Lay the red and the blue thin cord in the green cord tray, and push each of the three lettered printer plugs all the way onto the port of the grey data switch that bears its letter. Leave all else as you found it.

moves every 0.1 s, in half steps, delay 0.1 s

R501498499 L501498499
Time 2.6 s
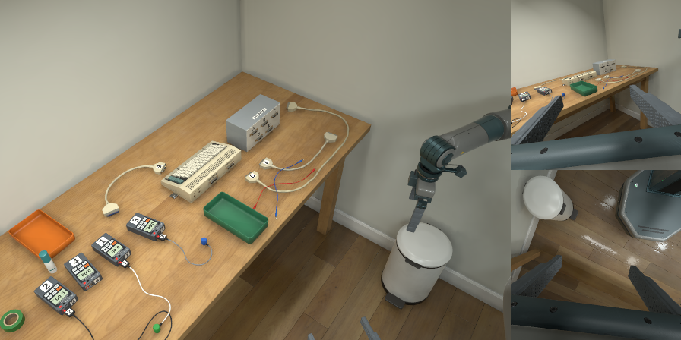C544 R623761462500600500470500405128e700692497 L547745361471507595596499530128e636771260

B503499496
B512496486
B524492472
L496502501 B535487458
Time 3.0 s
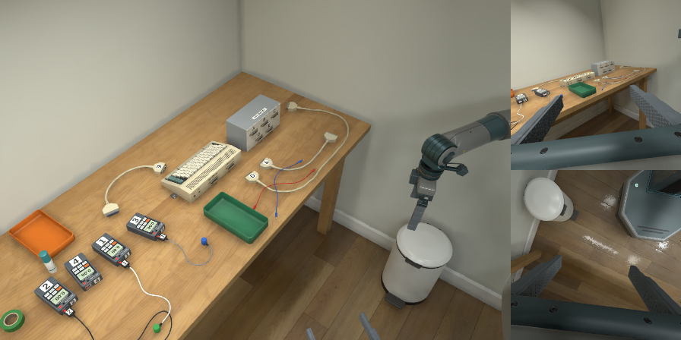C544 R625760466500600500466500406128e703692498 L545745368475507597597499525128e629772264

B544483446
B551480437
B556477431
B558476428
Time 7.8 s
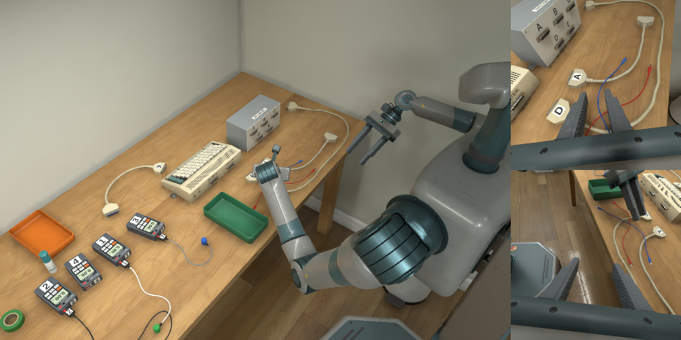C544 R582763533437571467455501589064e700727518 L516782533513568573599500483032e538762408

R364508543503524500500
R372508541503522500500
R395506532503518500500
R422504523503514500500
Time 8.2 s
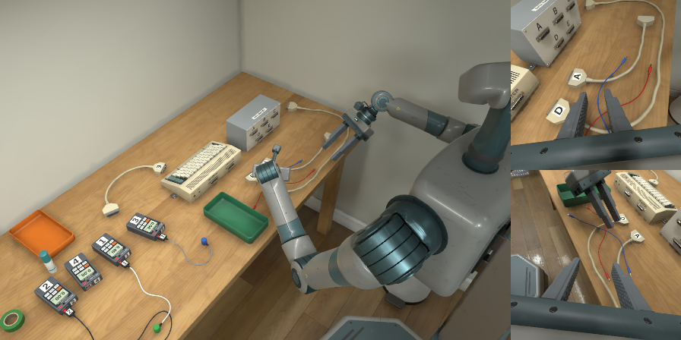C544 R561765540434571475466501594061e681734521 L516782533513568573599500483032e538762408

R456502512503510500500
hold
hold
hold
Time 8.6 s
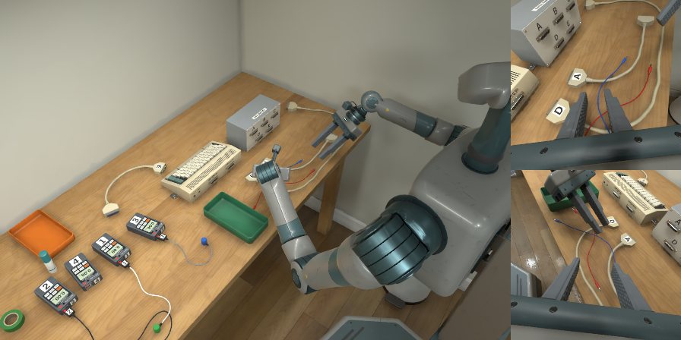C544 R555765542433571479470500595061e676735522 L516782533513568573599500483032e538762408

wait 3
R500496497 L500496497
R501496496 L500496494
hold
hold
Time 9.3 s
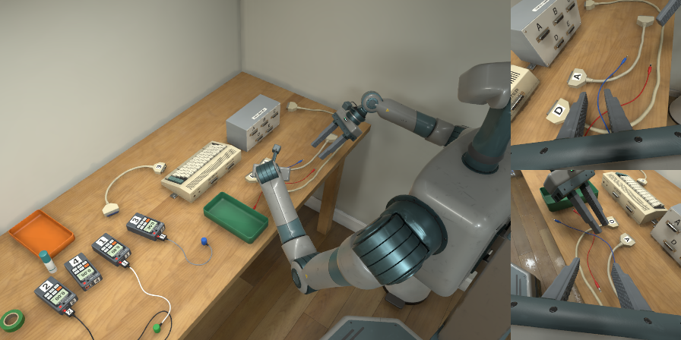C544 R555765542433571479470500596061e676735522 L516782533513568573599500483032e538762408

hold
L501516501500500500491e496500499
L501534504500498500486e500500497
L501548507
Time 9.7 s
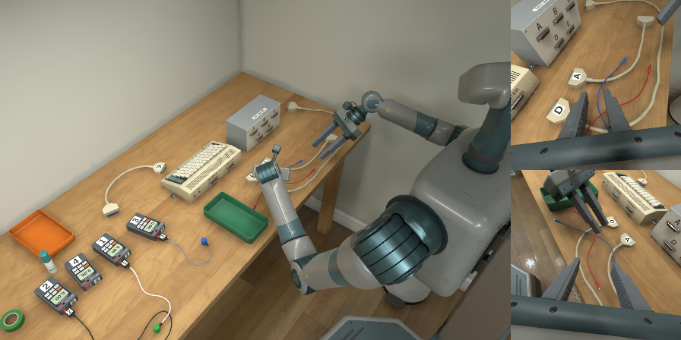C544 R555765542433571479470500596061e677735522 L516784533512568573599500483018e538762408

L500548506
L501542504
L500532503
L501520501
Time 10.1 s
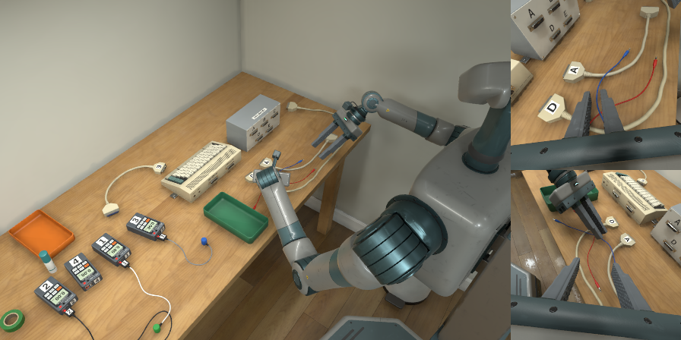C544 R555765542433571479470500596061e677735522 L516792534512568573599500484018e539763407

hold
hold
L500500497500500500482
hold
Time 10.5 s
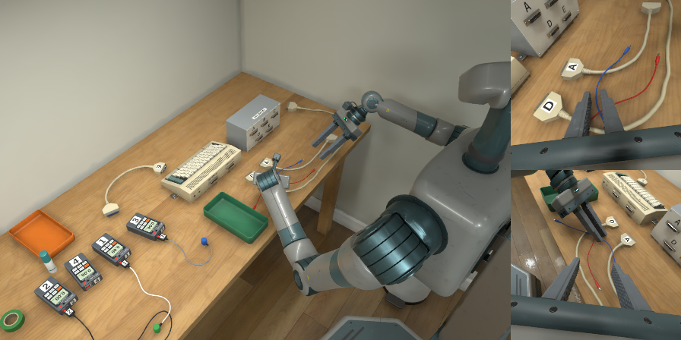C544 R555765542433571479470500596061e677735522 L516794534512568573599500484018e539763407

hold
L500500500
hold
hold
L497478494504500499500
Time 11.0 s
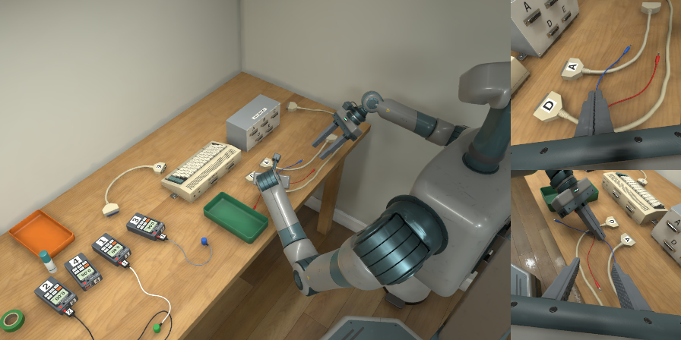C544 R555765542433571479470500596061e676735522 L516794534512568573599500484001e539763407

L493452490507498499500
L489420483508494500500
L489398477506490500500e496500499
L488380476503486500500e496496510
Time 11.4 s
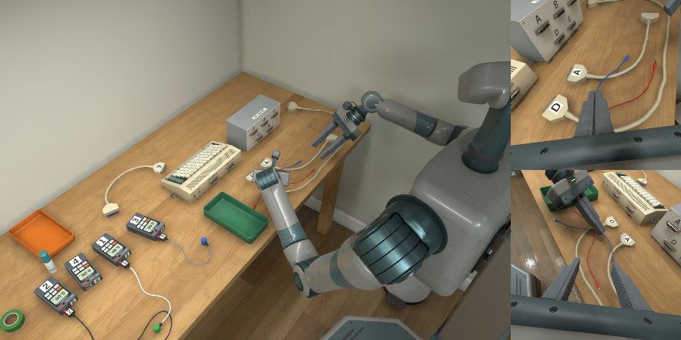C544 R555765542433571479470500596061e677735522 L515783532510565575599500487001e540764406

L486370474501484499500e500490523
L482368467500482500500e525488537
L475372454500482500500e526486539
L467382437500480500500e511490526
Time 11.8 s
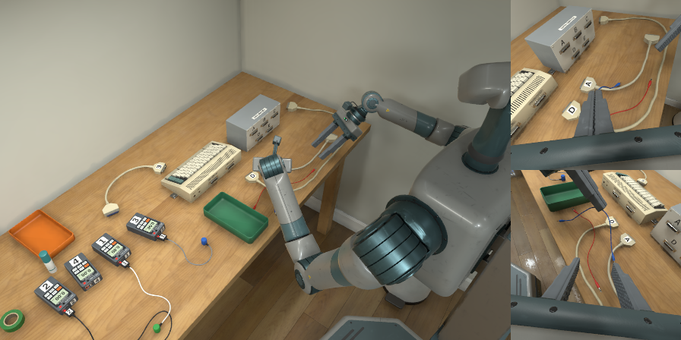C544 R555765542433571479470500596061e677735522 L512762527503564576600500497001e542762410

L460390422500480500500
L452402407500482500500
L448412400500482500500
L445420397500482500500e479492504
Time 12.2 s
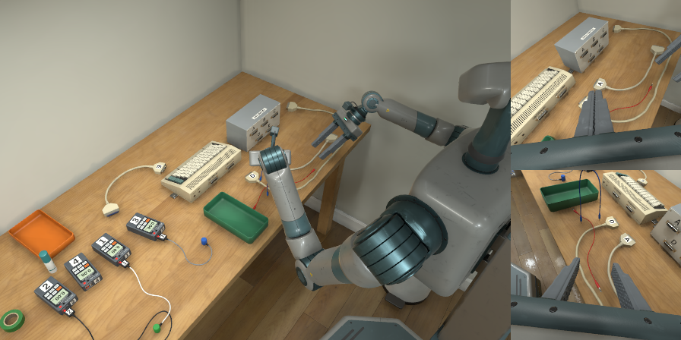C544 R555765542433571479470500596061e676735522 L505745513494564577600500507001e540761411

L448426397500484500500e490490513
L452444402499486499500
L455462407497488500500
L455480413499490501500
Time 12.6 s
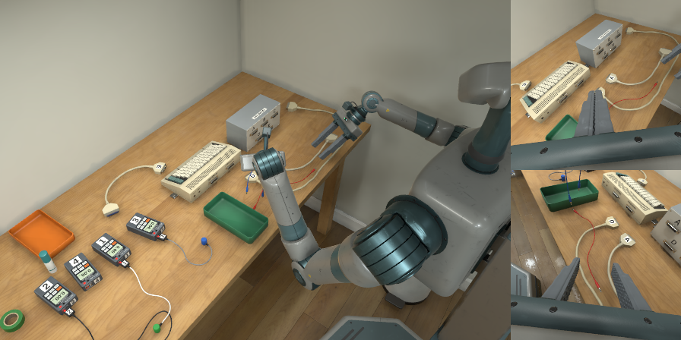C544 R555765542433571479470500596061e677735522 L497735497488564576599500516001e538761411

L457490419499492501500
L463496427500494500500
L470498437e476508470
L474500447500496500500e478506471
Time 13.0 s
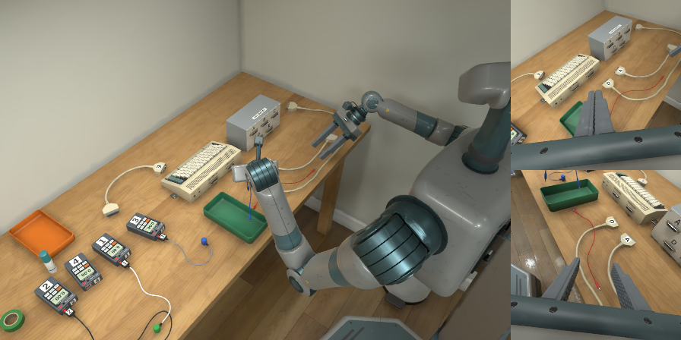C544 R555765542433571479470500596061e677735522 L490733485485564575598500520001e535762406

L478500454
L485498470
L492498483
hold
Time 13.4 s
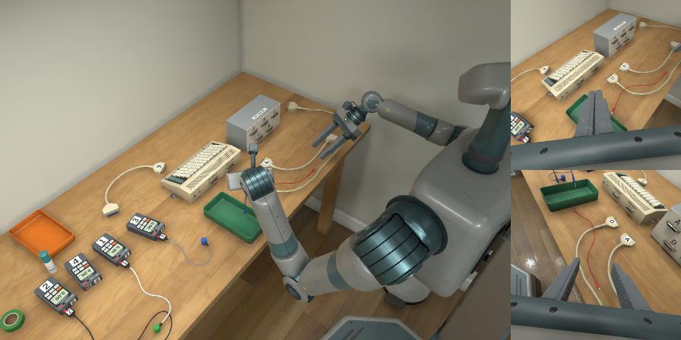C544 R555765542433571479470500596061e677735522 L487733480484564575598500521001e533763403

hold
hold
hold
hold
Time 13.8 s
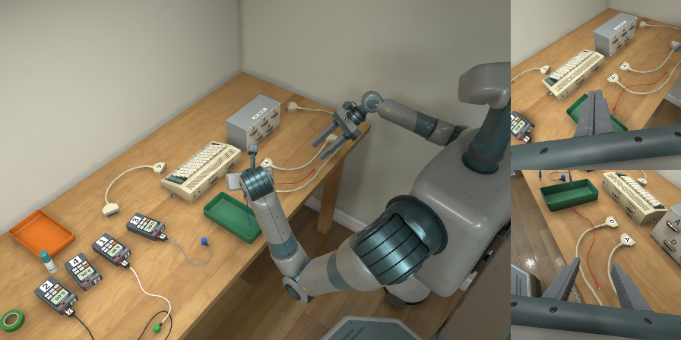C544 R555765542433571479470500596061e677735522 L487733480484564575598500521001e533763403

hold
hold
hold
hold
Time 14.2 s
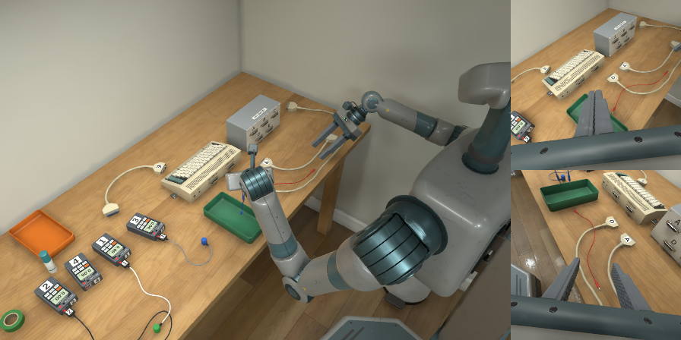C544 R555765542433571479470500596061e677735522 L487733480484564575598500521001e532763403

hold
hold
hold
hold
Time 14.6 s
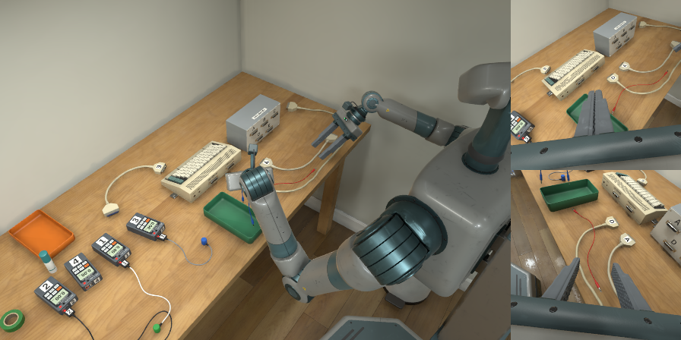C544 R555765542433571479470500596061e677735522 L487733480484564575598500521001e532763403

hold
hold
hold
hold
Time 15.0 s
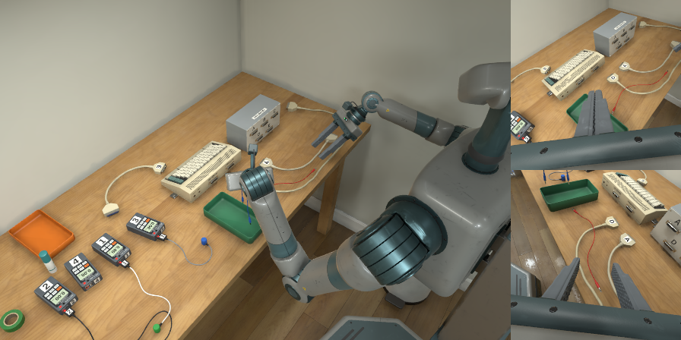C544 R555765542433571479470500596061e677735522 L487733480484564575598500521001e532763403

hold
hold
hold
hold
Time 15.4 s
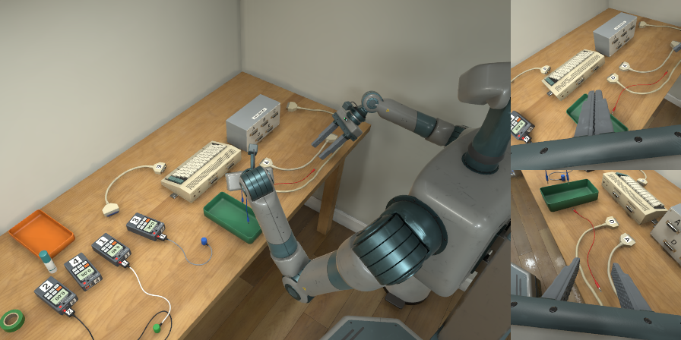C544 R555765542433571479470500596061e677735522 L487733480484564575598500521001e532763403

hold
hold
hold
hold
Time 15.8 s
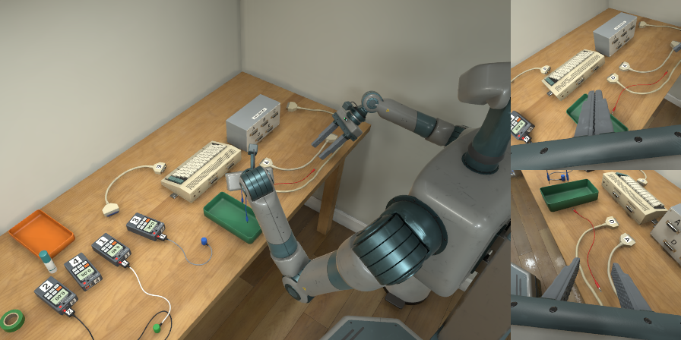C544 R555765542433571479470500596061e677735522 L487733480484564575598500521001e532763403

hold
hold
hold
hold
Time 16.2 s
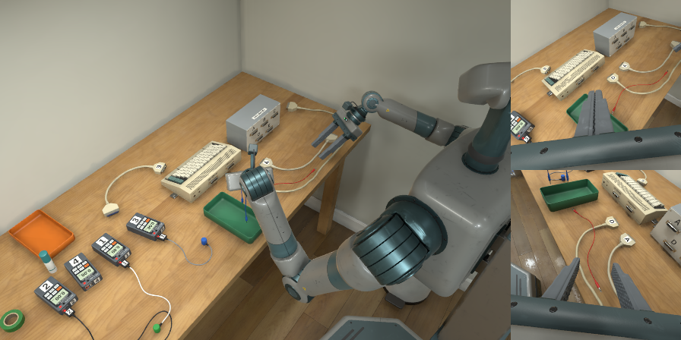C544 R555765542433571479470500596061e677735522 L487733480484564575598500521001e532763403

hold
hold
L501518496
L499542496
L496572496
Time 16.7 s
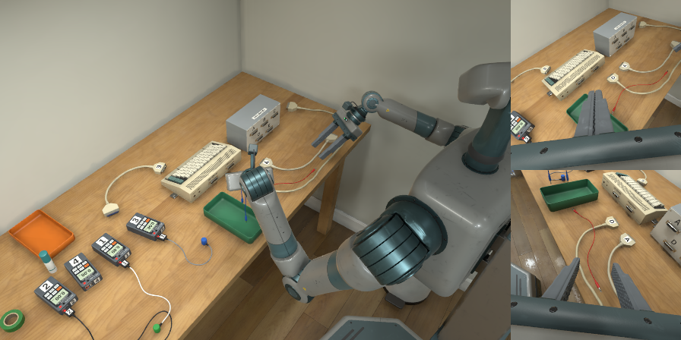C544 R555765542433571479470500596061e677735522 L487735479484564575598500521001e534764401

L489594497500502500500
L474604505500508500500e525526440
L459604515500514500500e499516445
L443598525500520500500
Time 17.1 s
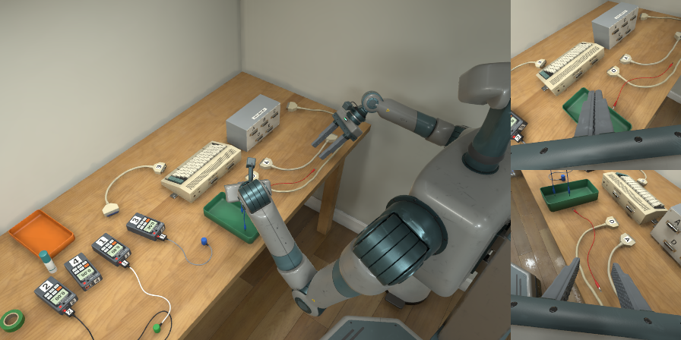C544 R555765542433571479470500596061e677735522 L485750480486565575598500518001e539769392

L433594532500522500500
L427590534500522500500
L429588536501518501500
L433584532501514501500
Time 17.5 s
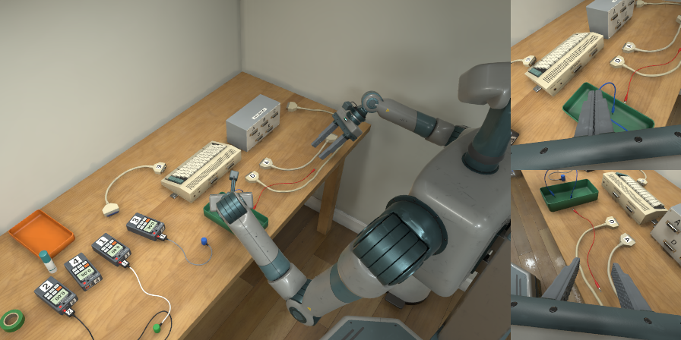C544 R555765542433571479470500596061e677735522 L474767486496565576600500506001e531767389

L440578527
L452562522501504501500
L466546516
L480526508
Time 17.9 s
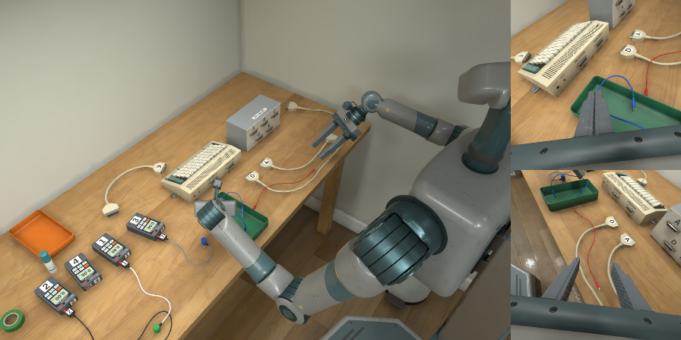C544 R555765542433571479470500596061e677735522 L465779490500565576600500501001e527766389

hold
L497502500500500500500
hold
hold
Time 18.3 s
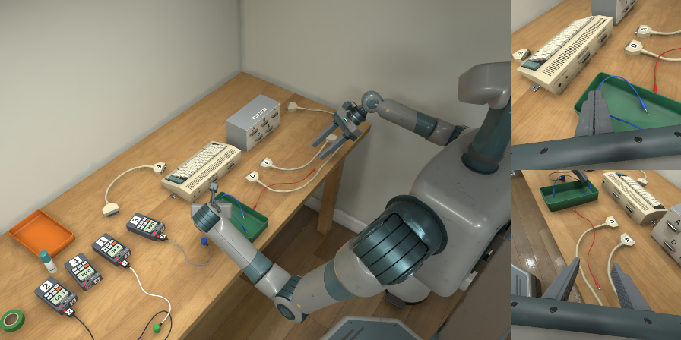C544 R555765542433571479470500596061e677735522 L462782492500564576600500501001e526765390

hold
hold
hold
hold
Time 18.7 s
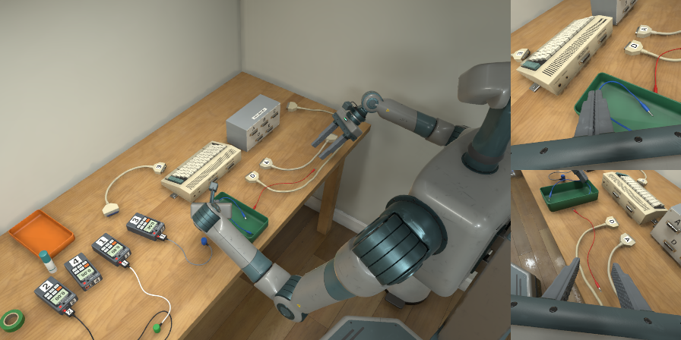C544 R555765542433571479470500596061e677735522 L462782492500565576600500500001e526765390

hold
hold
hold
hold
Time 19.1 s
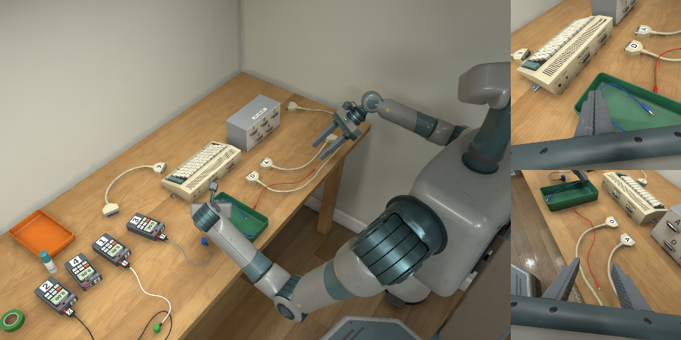C544 R555765542433571479470500596061e677735522 L462782492500565576600500500001e526765390

hold
hold
hold
hold
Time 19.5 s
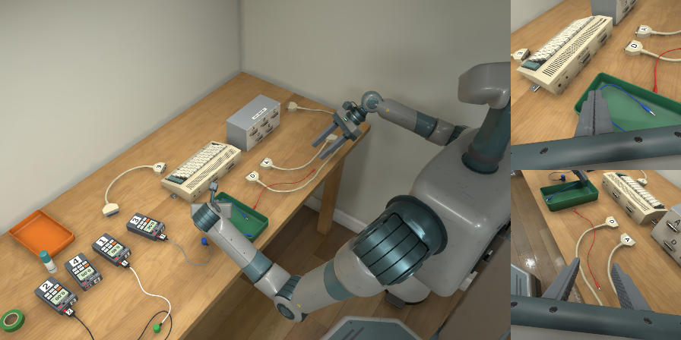C544 R555765542433571479470500596061e677735522 L462782492500565576600500500001e526765390

hold
hold
hold
hold
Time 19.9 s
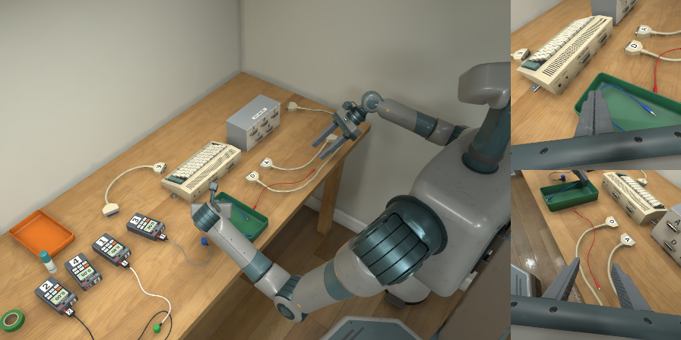C544 R555765542433571479470500596061e677735522 L462782492500565576600500500001e526765390

hold
hold
L500514500
L501530501
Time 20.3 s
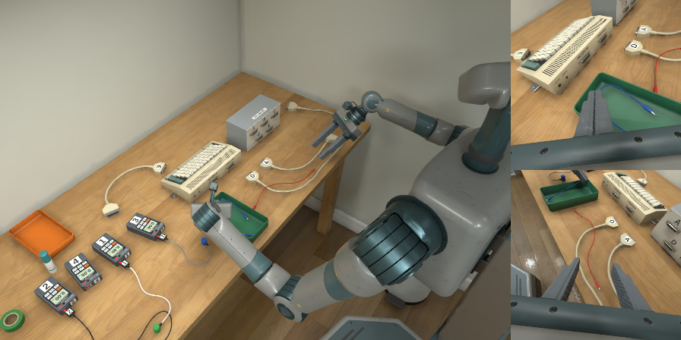C544 R555765542433571479470500596061e677735522 L462782492500565576600500500001e526765390

L503540503
L503536503500500500521
L501524501
hold
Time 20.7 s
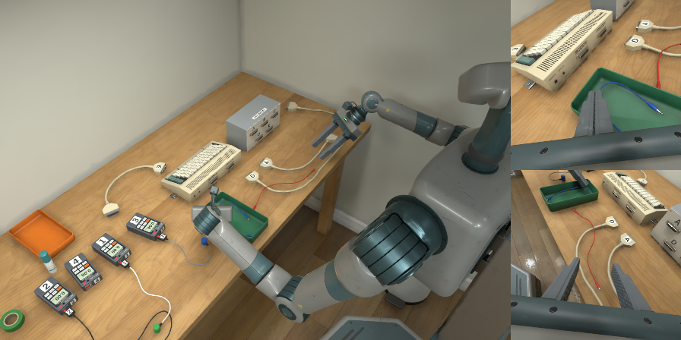C544 R555765542433571479470500596061e677735522 L463789493500565576600500500020e527766390

hold
L500494497
L500474492
L499448484
